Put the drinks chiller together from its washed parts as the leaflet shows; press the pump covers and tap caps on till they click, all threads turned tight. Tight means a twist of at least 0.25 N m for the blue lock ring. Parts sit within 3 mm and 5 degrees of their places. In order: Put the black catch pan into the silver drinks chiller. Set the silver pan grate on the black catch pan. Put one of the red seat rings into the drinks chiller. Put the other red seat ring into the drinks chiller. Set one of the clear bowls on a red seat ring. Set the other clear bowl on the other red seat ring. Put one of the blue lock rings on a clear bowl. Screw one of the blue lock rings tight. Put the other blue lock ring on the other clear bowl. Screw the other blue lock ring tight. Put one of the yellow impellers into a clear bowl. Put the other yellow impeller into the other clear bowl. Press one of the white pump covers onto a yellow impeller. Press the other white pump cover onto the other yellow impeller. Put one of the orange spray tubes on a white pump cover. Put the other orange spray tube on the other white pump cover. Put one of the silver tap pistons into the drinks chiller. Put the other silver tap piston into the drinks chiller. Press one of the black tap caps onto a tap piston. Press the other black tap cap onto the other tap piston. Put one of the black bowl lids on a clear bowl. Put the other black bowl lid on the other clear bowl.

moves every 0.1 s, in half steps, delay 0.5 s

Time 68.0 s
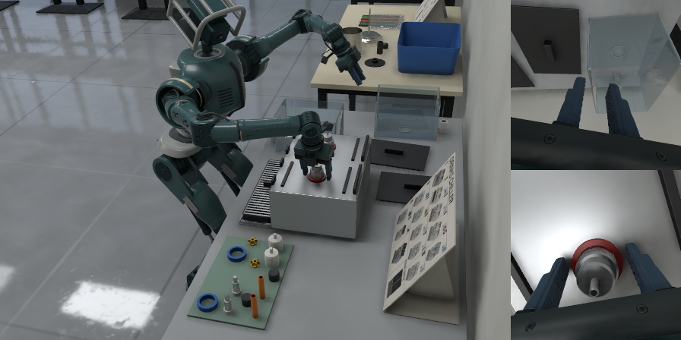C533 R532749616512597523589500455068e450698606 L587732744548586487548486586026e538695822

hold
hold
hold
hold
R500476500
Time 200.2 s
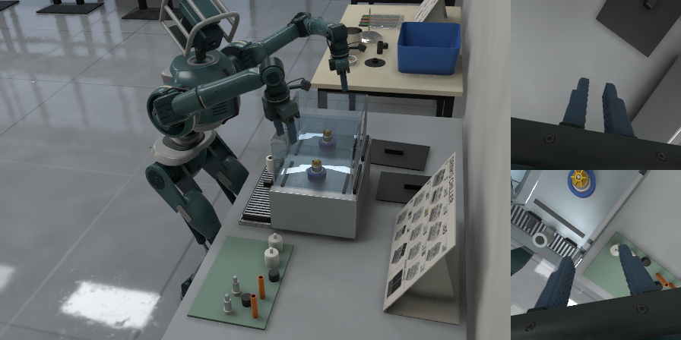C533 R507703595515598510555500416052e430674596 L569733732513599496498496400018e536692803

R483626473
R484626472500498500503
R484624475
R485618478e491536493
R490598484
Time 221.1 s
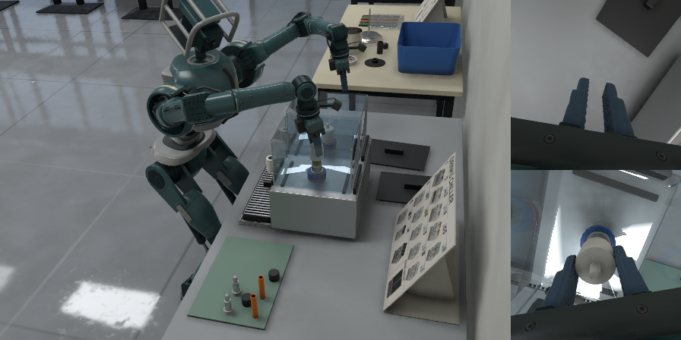C533 R531726615517599504523500403041e448677601 L569733732513599496498497400018e536692803

R499512502
R500512500
R500510500
R500510500
R500512500
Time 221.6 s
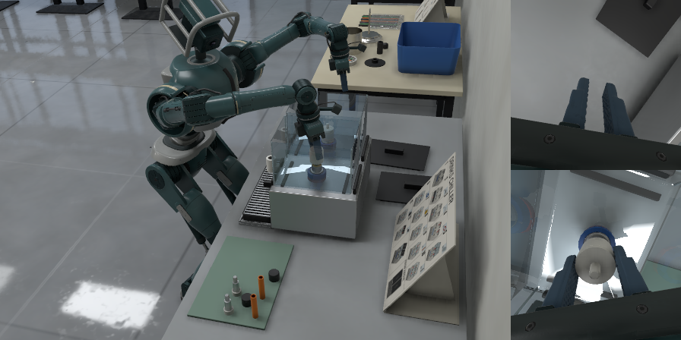C533 R531729614517599504523500403041e448678600 L569733732513599496498497400018e536692803

R500512500
R500510500
R500510500
R500510500
R500510500
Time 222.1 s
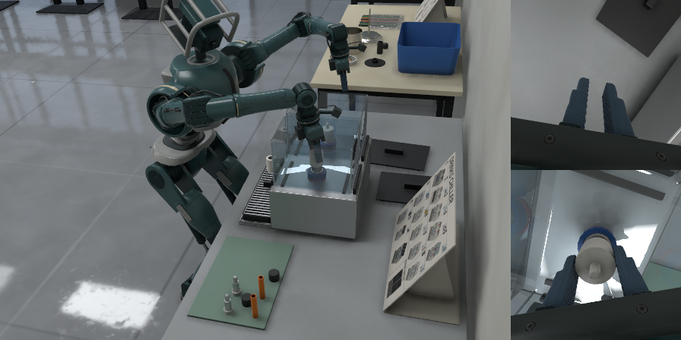C533 R531732615517599504523500403041e448679600 L569733732513599496498497400018e536692803

R500510500
R500512500
R500512500
R500512500
R500516500500500500500
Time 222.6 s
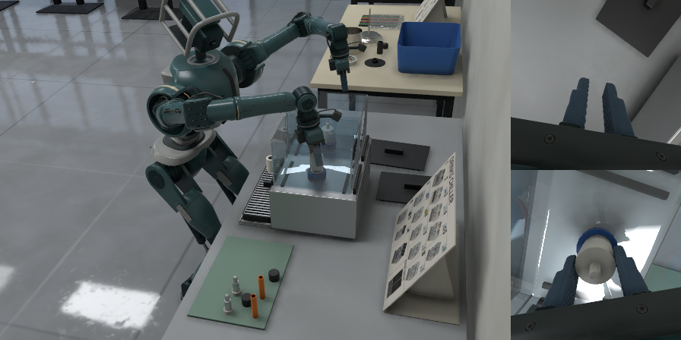C533 R531734615517599504523500403041e448680599 L569733732513599496498497400018e536692803

R500500500
hold
hold
hold
hold
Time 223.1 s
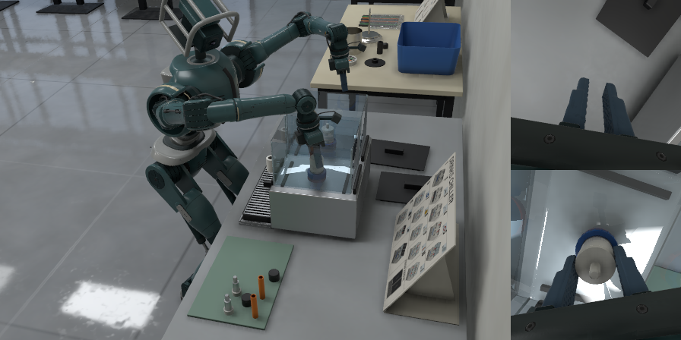C533 R531736615517598504523500403041e448681599 L569733733513599496498496400018e536692803

hold
R500502500
R500506500
R500512500
R500516500
R500520500
R500526500
R500530500
R497534500
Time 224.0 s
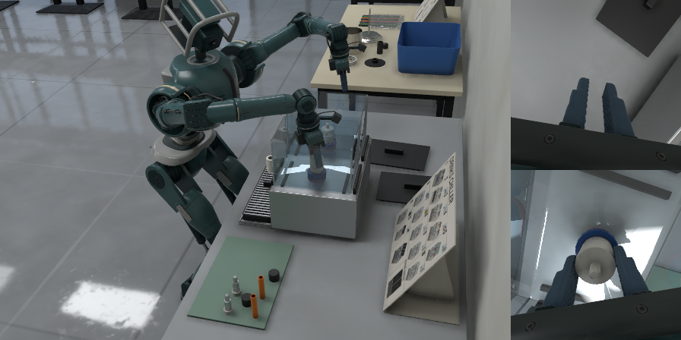C533 R531736615517598504523500403041e448681599 L569733732513599496498496400018e536692803

R497538500
R501502498500500503500
R500502500
R500502500
hold
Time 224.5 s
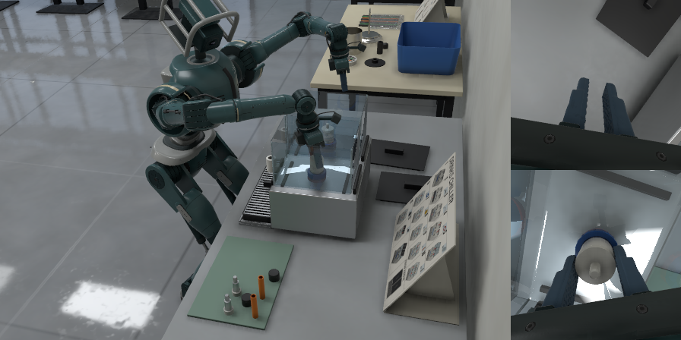C533 R532736614518598504523500403041e448681599 L569733733513599496498496400018e536692803

hold
hold
R497498500
R497496500
hold
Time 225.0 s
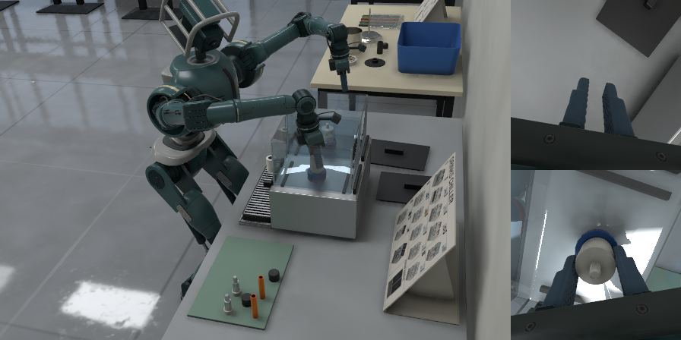C533 R532736614518598504523500403041e448681599 L569733733513599496498497400018e536692803

hold
R500500500500500500500
hold
hold
hold
R500500500500500500512
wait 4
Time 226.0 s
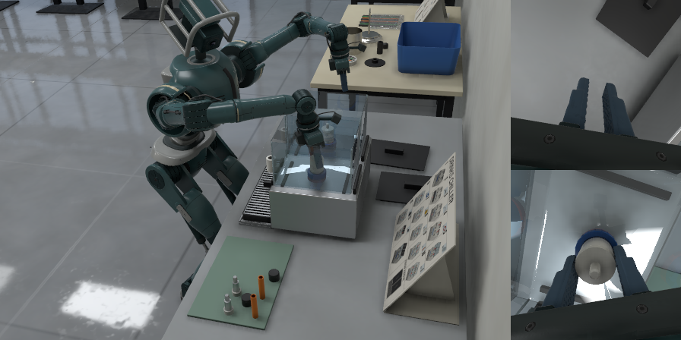C533 R532736614518598504523500403041e448681599 L569733732513599496498497400018e536692803

hold
R497472500499500502500
R498440499
R498404496500502500500
R493390487501504498500
R483386466501510496500
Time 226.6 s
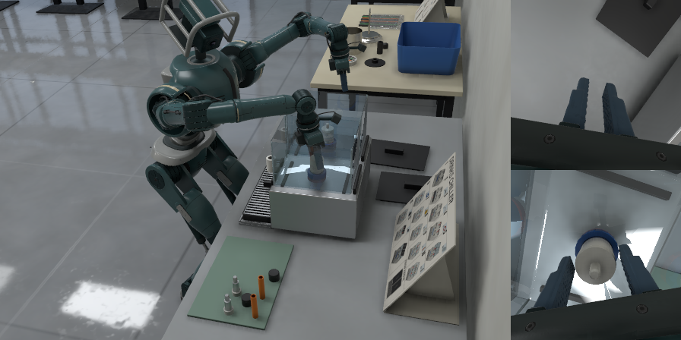C533 R532736614518598504523500403053e448681599 L569733732513599496498497400018e536692803

R475398444501516496496
R466426424502522494500
R459456411502526491496e448490485
R450480396499530489500
R446498388499532489497
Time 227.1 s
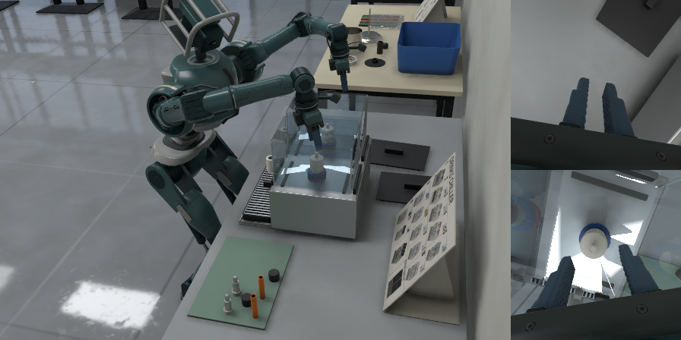C533 R530716612518598504521500402053e447675601 L569733732513599496498497400018e536692803

R446526388499532489500
R449548393499532489500
R450564399497530490500
R450570402497528490496
R452572400497528490500e448538482
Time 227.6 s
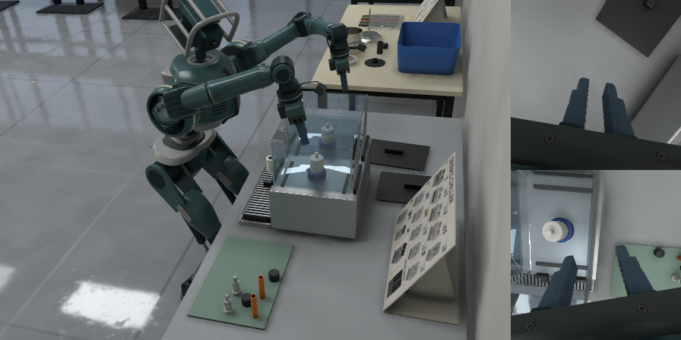C533 R520701590526596499498500400043e436671599 L569733733513599496498496400018e536692803

R453570401495528491500
R452570403495528491500
R450572402495528491495
R452570400495528491500
R452570400493528492500
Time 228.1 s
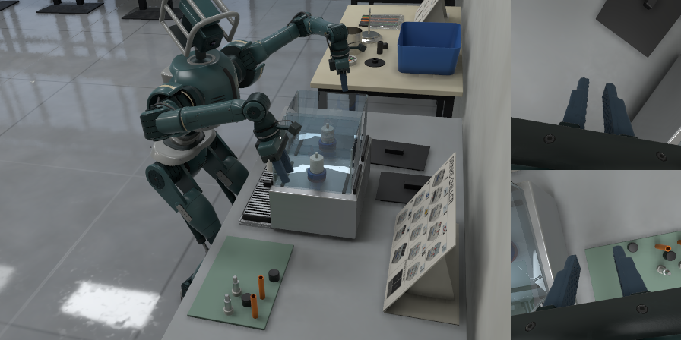C533 R506716562534593490471501404039e420682590 L569733732513599496498496400018e536692803

R449570400493528492500
R450570402493528492496
R454570407493526492500e502526497
R459568419492522494500e511520496
R472564445494516495500
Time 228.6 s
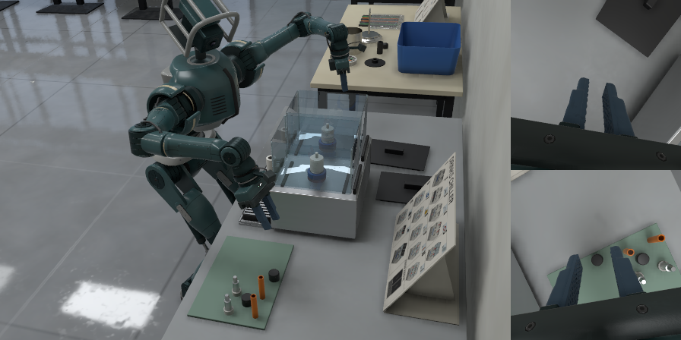C533 R494734535538590477447500415034e410692587 L569733732513599496498496400018e536692803

R486556469497510498500
R497534488
hold
hold
hold
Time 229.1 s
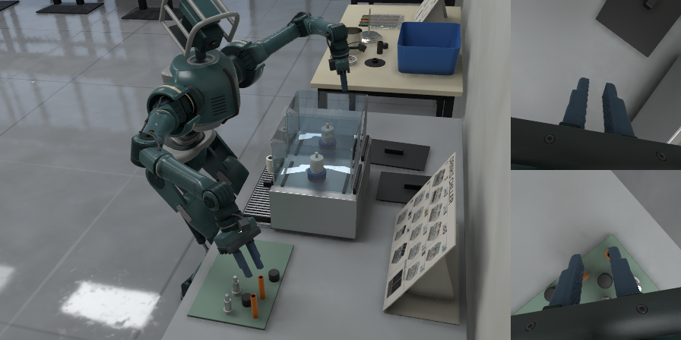C533 R482753512536586463429500430030e409700586 L569733732513599496498496400018e536692803

R501520498
R502542497
R505558497498500499500
R504560498
R502552501
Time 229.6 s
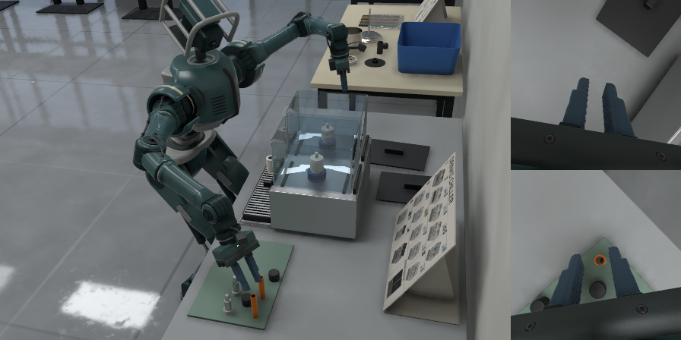C533 R481759509536585462427500432030e411702585 L569733732513599496498497400018e536692803

R500536500
R500518500
hold
hold
R499500502500500500469
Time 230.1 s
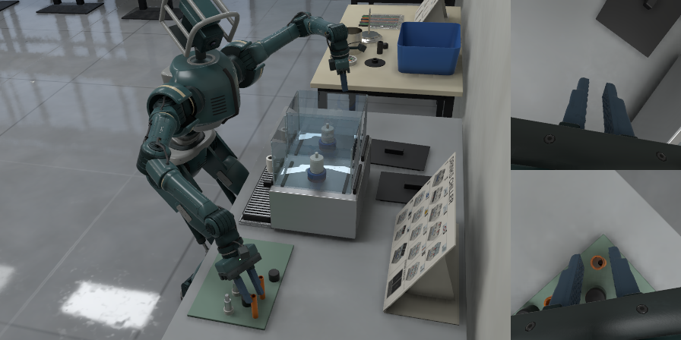C533 R482771508536585461427500432030e413707585 L569733732513599496498497400018e536692803

hold
R498500499
hold
hold
hold
hold
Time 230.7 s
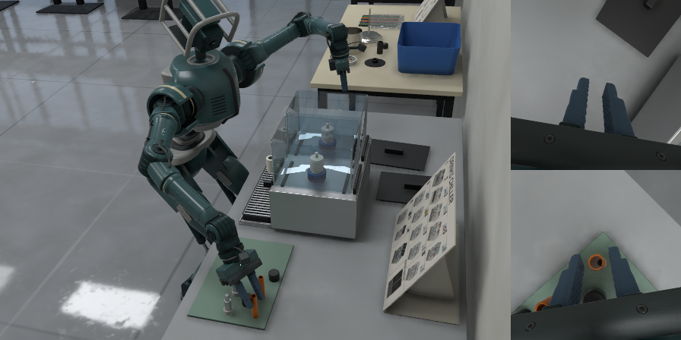C533 R482775509536585461427500432028e414709585 L569733732513599496498497400018e536692803

hold
R500474500
R502446501
R507420513
R515412532500498500500
R526410557500496500500
R534416576502494501500
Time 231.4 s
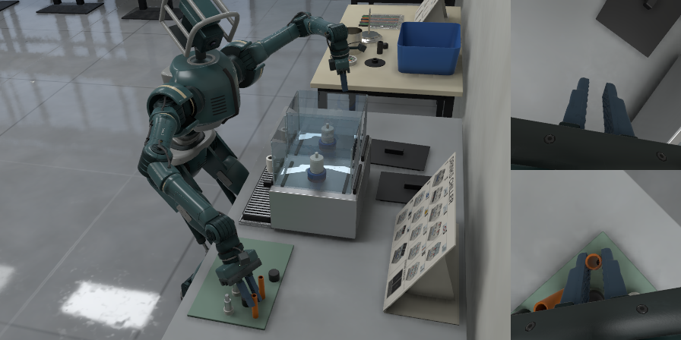C533 R482775508536585461427500432015e414709585 L569733732513599496498497400018e536692803

R540418588502494501500e475466508
R540420591501494498500e481468508
R540420591501494498500e492468507
R542420592501494498500
R543420593502494501500
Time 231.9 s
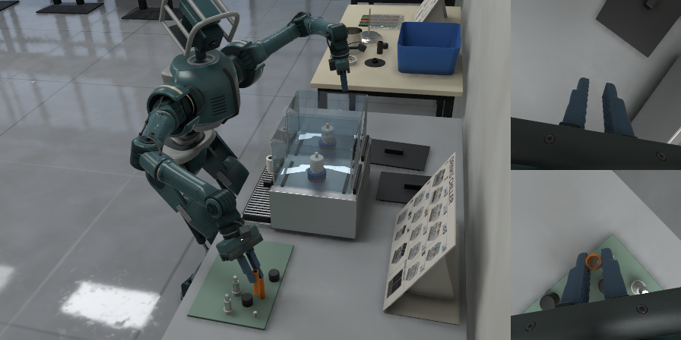C533 R484755515537585461428500431015e408701586 L569733732513599496498497400018e536692803

R542422592502494501500
R542420592500492500500
R542418592500492500500e526454513
R542418592500494500500e532450515
R542420592502494501500e536448519
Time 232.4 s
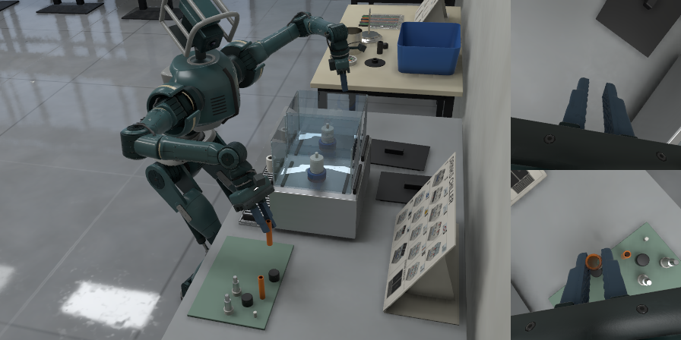C533 R495734539539584464432500427015e404693588 L569733732513599496498497400018e536692803

R542420592500494500500
R540420591500494500500
R541424594501494498500
R544430596501494498500
R546452603500492500500e548452536
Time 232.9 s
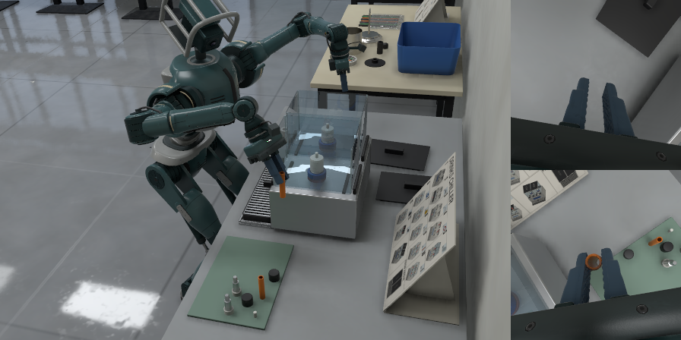C533 R505712563541585466436500423015e410682590 L569733732513599496498497400018e536692803

R548474610500492500500e550456537
R552490615500492500500e553464537
R553498616501492498500e559470539
R552500618501492498500e560474543
R552500618500492500500e563474550
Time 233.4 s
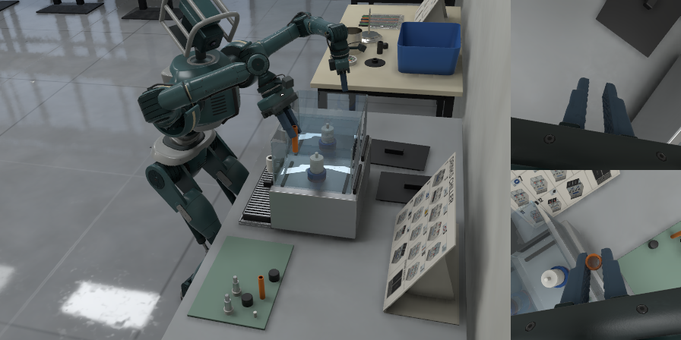C533 R516692588543585468440500420015e421669597 L569733732513599496498497400018e536692803

R550500617500492500500e563478555
R548506613500492500500e562482557
R544524602501492498500e557492548
R540544588501492498500e551500538
R534572576500494500500
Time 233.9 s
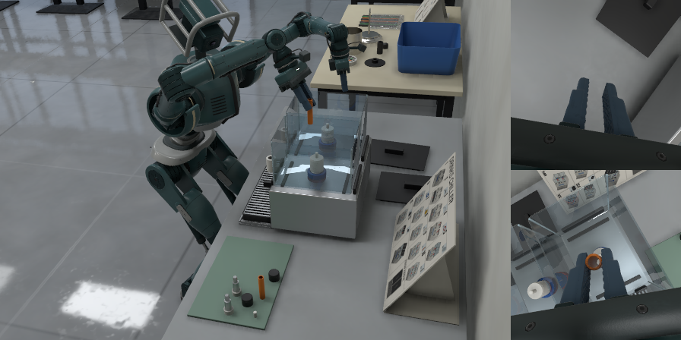C533 R529689618545585471446500416015e436660608 L569733732513599496498497400018e536692803

R529588566500494500500
R522580553
R515558535
R506532518
hold
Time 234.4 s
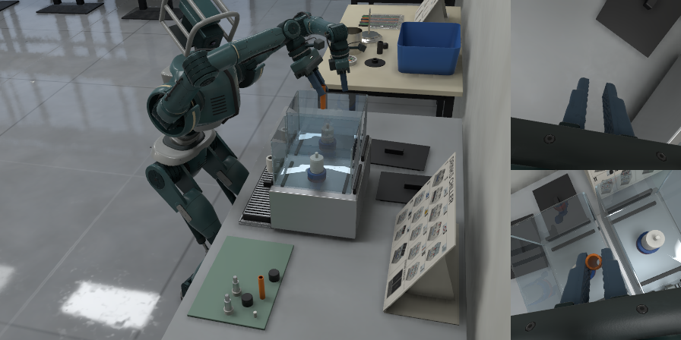C533 R541694647547585475452500412015e451656621 L569733732513599496498497400018e536692803

R500500500
R500500500500498500500
R500500500
hold
hold
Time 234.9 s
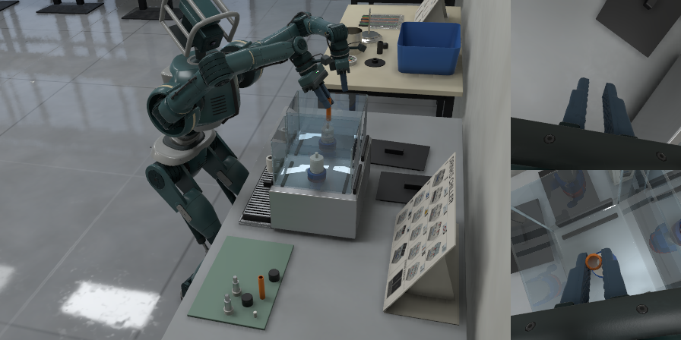C533 R546711659547585476454500411015e461660626 L569733732513599496498497400018e536692803

R497502500
R496506499
R496510499
R497512500
R500512500
R500512500
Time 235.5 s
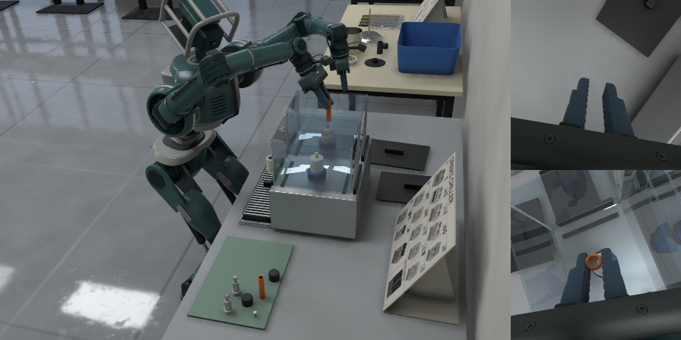C533 R546711659547585476455500411015e461660626 L569733732513599496498497400018e536692803

R500512500
R500512500
R500514500
R500512500
R500512500
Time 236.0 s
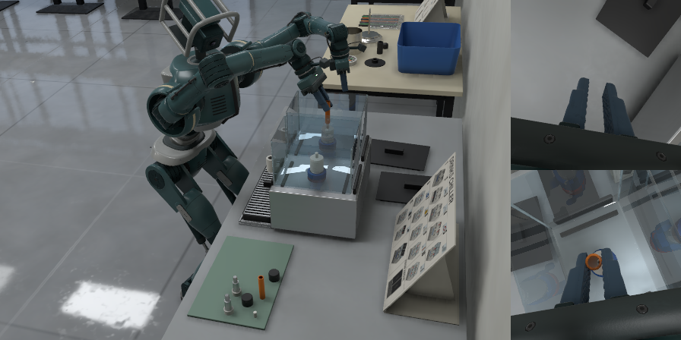C533 R545713659547585476455500411015e460660625 L569733732513599496498497400018e536692803

R500512500
R500512500
R500510500
R500514500
R500520500
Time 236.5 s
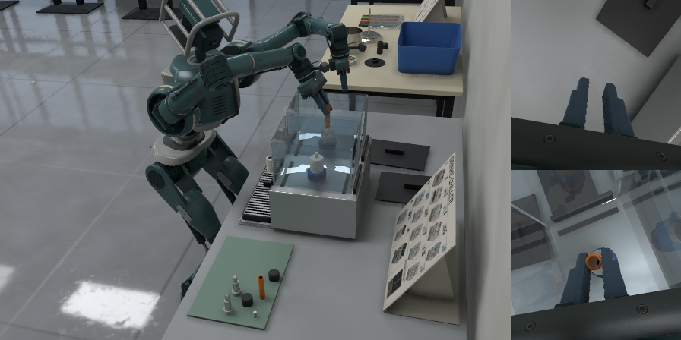C533 R545717659547585476455500411015e461661624 L569733732513599496498497400018e536692803

hold
R501502498
hold
hold
hold
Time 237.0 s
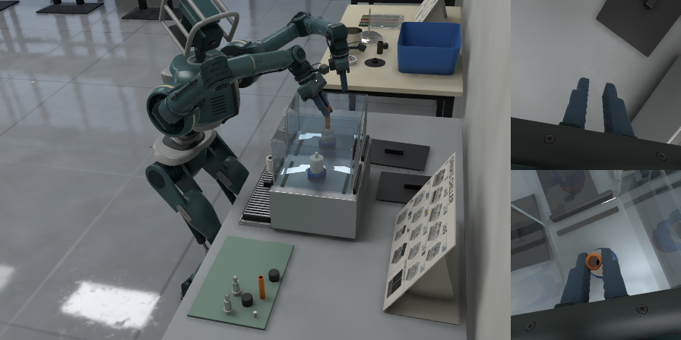C533 R545718659548584476455500411015e461662624 L569733732513599496498496400018e536692803

hold
hold
R500502500500500500525
hold
hold
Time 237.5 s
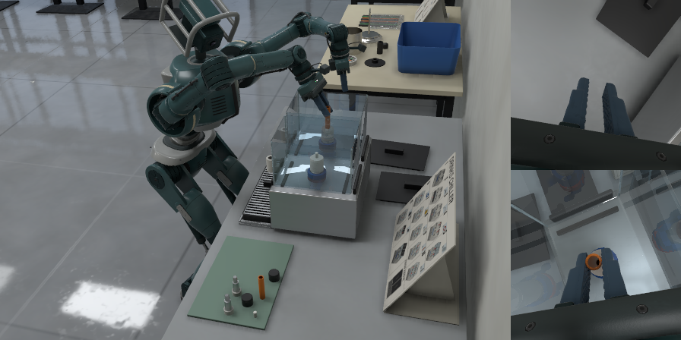C533 R545718658547585476455500411015e461662624 L569733733513599496498497400018e536692803

hold
hold
hold
hold
hold
R500472500
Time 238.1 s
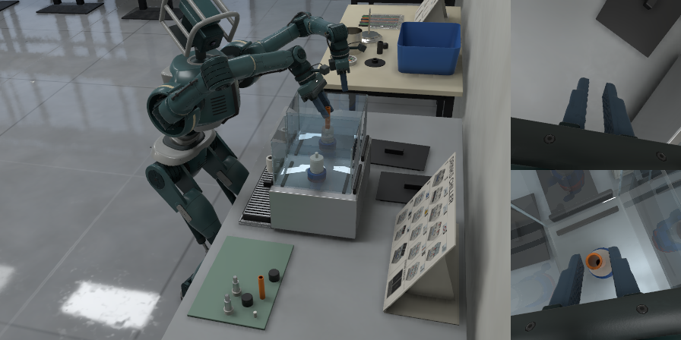C533 R545719658547585476455500411035e461662624 L569733732513599496498497400018e536692803

R500444500
R497424495
R494422485
R484440462502502501500
R473466440
R460488412502500504500
R451500392502500504497
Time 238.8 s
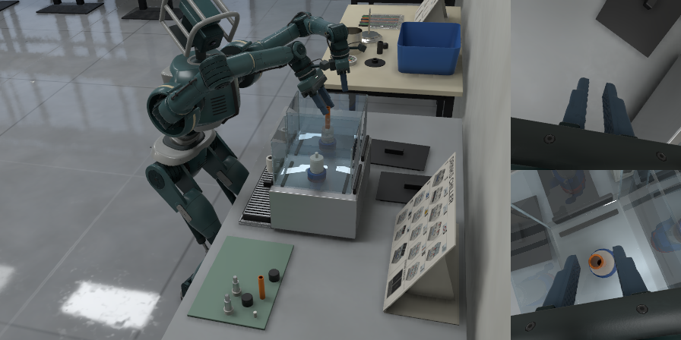C533 R545715658547585476455500411040e460660625 L569733732513599496498497400018e536692803

R447504381502500504500e428522430
R445506380501500506500e426524439
R445504382502500507500e428528446
R445504382
R447502381502500504500
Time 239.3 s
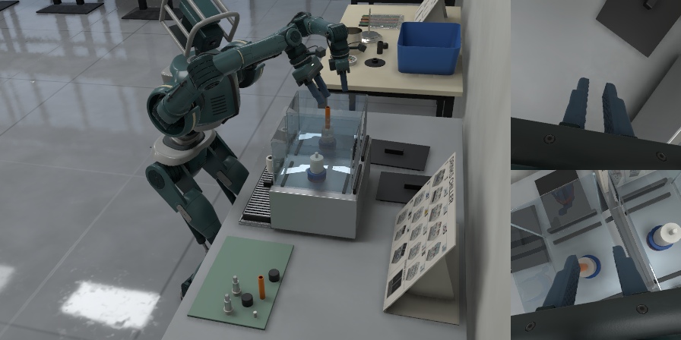C533 R540700646546585477455500411040e452659618 L569733733513599496498496400018e536692803

R447504381501500506497
R447508381501502506500
R447518384502502504500e449534475
R450540389502500504500e450538476
R453560399502500504500
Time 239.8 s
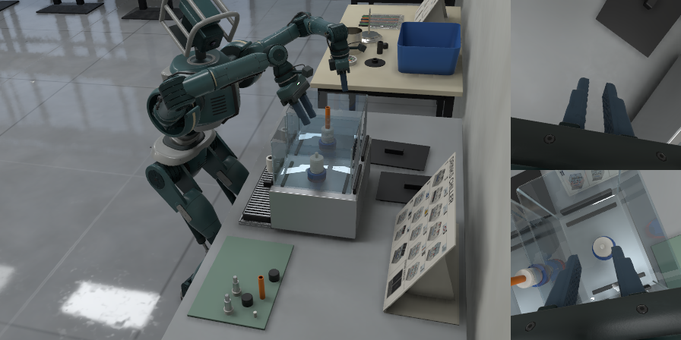C533 R526701615543588479455501411037e432666601 L569733732513599496498496400018e536692803

R455576403
R457580407502500504500
R458582408
R458582408502500504497
R457582407
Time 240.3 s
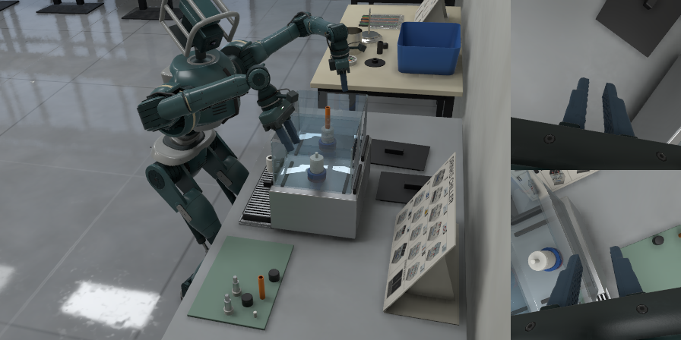C533 R512705584540590480455501411034e418677593 L569733732513599496498496400018e536692803

R457580407500502503500e487528494
R457580407499502504500
R458580408499500504500
R460582415502500504500
R464580423
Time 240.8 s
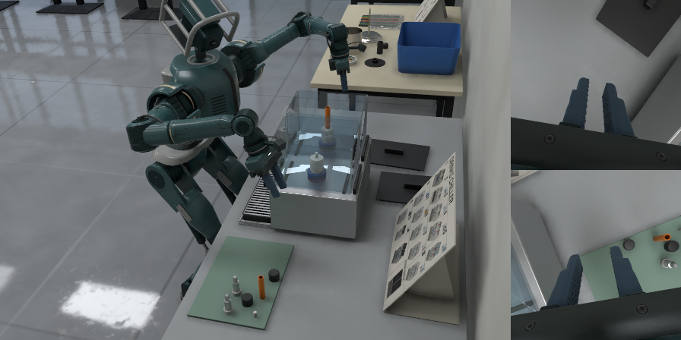C533 R501726559537591482455501411031e409689588 L569733732513599496498496400018e536692803

R477572446
R486560469499500502500
R496534489
R498512499500500500500
hold
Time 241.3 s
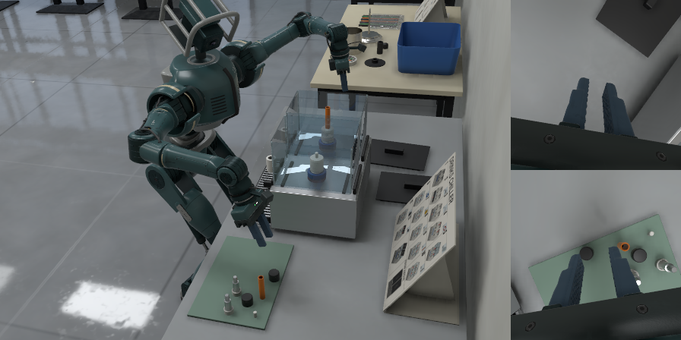C533 R490748534534593483455500411031e409697586 L569733732513599496498496400018e536692803

hold
hold
hold
R501520498
R504540495
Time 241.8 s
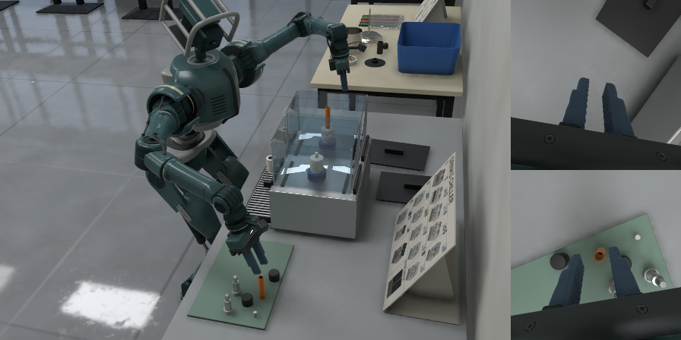C533 R486760526533593483455500411031e412702585 L569733732513599496498497400018e536692803

R502556497
R501558498
R500550500
R500534500
R500516500
hold
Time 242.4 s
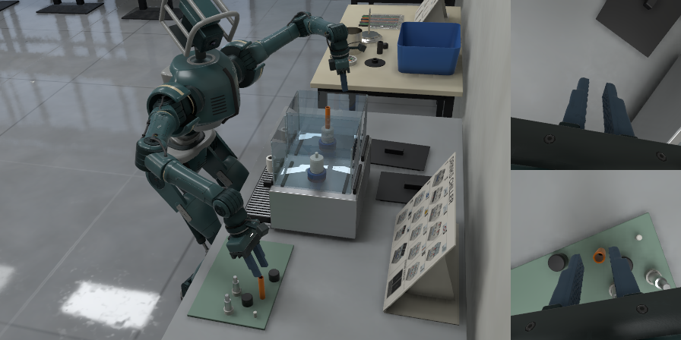C533 R486764526533593483455500411031e413704585 L569733732513599496498497400018e536692803

R500500500
R500500500500500500469
hold
hold
hold
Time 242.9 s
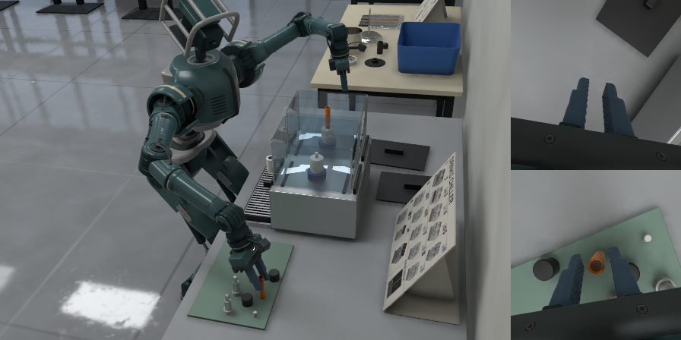C533 R487775526533593483455500411031e414708585 L569733732513599496498497400018e536692803

hold
hold
R500474500
R502448501e493474502
R507420513
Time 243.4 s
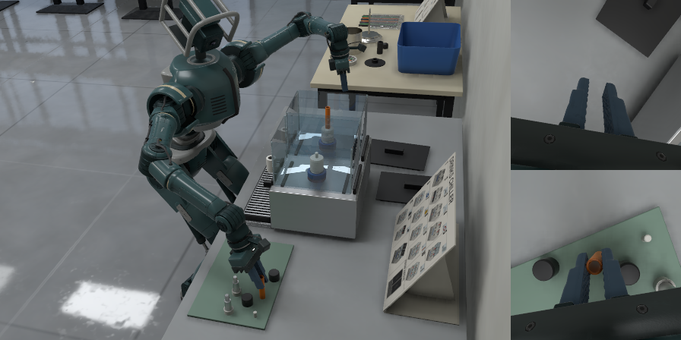C533 R487775526533593483455500411015e414708585 L569733732513599496498497400018e536692803

R516408531
R527404550
R536408567
R541410576
R542410579
